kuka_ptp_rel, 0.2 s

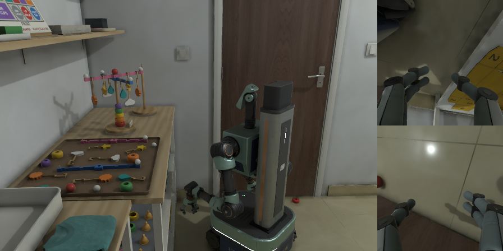R joints -24 17 94 2 -85 -54, 199 -389 85, -25 -24 -94, 47 81 -34, 94, tips 0 -58 146, 12 53 147, -12 53 147. L joints -23 4 117 12 -79 -118, 352 216 198, 27 -15 -95, 49 87 0, 42, tips 0 30 145, 12 -29 146, -12 -29 147. Torso joints 183. Base. Camera -823 1404 1390, 66 -68 -33, -72 -69 -2

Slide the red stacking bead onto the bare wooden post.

R: PTP_REL {A1 -6.62, A2 5.40, A3 1.27, A4 0.79, A5 5.92, A6 14.01}
R: GRIP(82.4)
R: SET_thumb({thumb_x 0.0, thumb_y 4.8, thumb_z -0.1})
L: PTP_REL {A1 -0.06, A2 0.05, A3 0.01, A4 0.04, A5 0.05, A6 0.02}
L: GRIP(42.4)
